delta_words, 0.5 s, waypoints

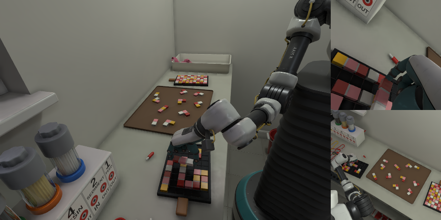R 28 469 420, -1 100 1, -94 -2 34, 46, tips 14 5 124, 15 86 126, 7 45 62, -10 42 56, -22 42 51. Base. Camera 526, -4 53 85, 100 7 0

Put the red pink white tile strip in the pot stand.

R right 0 tipaway 0 close 15t501512500i501488500m500500500r500500500l501499501 B505501564
